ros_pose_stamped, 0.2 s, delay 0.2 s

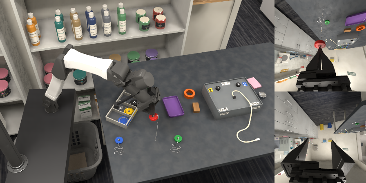R 272 -354 188, 85 5 -52, 2 99 14, 75. L 537 112 256, 69 -12 -71, 9 99 -8, 0. Camera 415 -623 1254, 5 65 -76, 100 -4 3
right_pose: {position: {x: 0.2717, y: -0.3539, z: 0.1878}, orientation: {x: 0.045, y: 0.871, z: 0.056, w: 0.486}}
right_gripper: {position: 0.0750}
left_pose: {position: {x: 0.5375, y: 0.1124, z: 0.2559}, orientation: {x: 0.026, y: 0.925, z: -0.056, w: 0.374}}
left_gripper: {position: 0.0004}

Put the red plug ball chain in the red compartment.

right_pose: {position: {x: 0.2718, y: -0.3538, z: 0.1877}, orientation: {x: 0.045, y: 0.871, z: 0.056, w: 0.486}}
left_pose: {position: {x: 0.5293, y: 0.1366, z: 0.2870}, orientation: {x: -0.111, y: 0.916, z: -0.040, w: 0.383}}
left_gripper: {position: 0.0000}
